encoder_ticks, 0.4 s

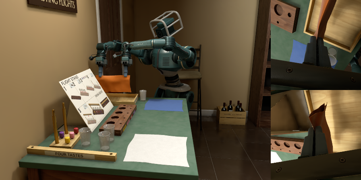R joints 110 18 -111 54 -64 70 -95, 656 -121 198, 28 21 -94, -75 -56 -35, 2. L joints 114 6 -106 74 97 -89 12, 545 25 198, 28 21 -94, -74 -57 -35, 2. Torso joints 362. Base. Camera 1610 1186 488, -68 -69 -25, -70 71 -3
3302,2255,784,2661,1316,2842,966,2,3348,2116,845,2887,3148,1038,2184,2,362,0,0,2048

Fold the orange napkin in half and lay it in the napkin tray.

3260,2214,796,2586,1308,2788,967,1,3324,2123,819,2854,3089,1073,2125,0,362,0,0,2048
